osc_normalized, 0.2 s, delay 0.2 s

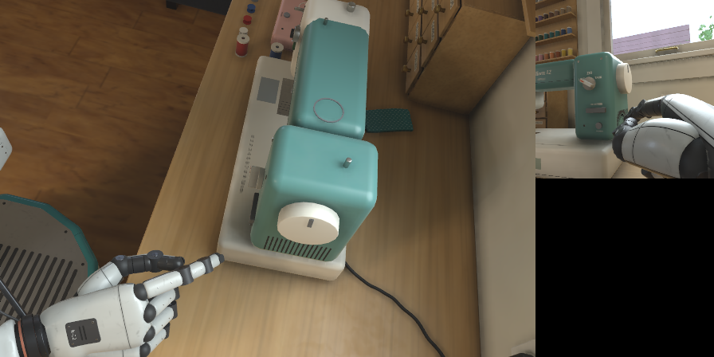R 545 -7 67, 39 74 -55, 84 -3 54, 0, tips 47 115 134, 42 161 170, 8 57 94, -14 52 93, -32 51 89. Camera 645 -261 797, 2 54 -84, 97 19 15

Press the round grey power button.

[-0.001, 0.055, -0.010, 0.000, 0.000, 0.000, 1.00, 0.000, 0.000, 0.000, 0.000, 0.000, 0.000, 0.000, 0.000, 0.000, -0.001, 0.003, -0.012, -0.002, 0.005, -0.014]
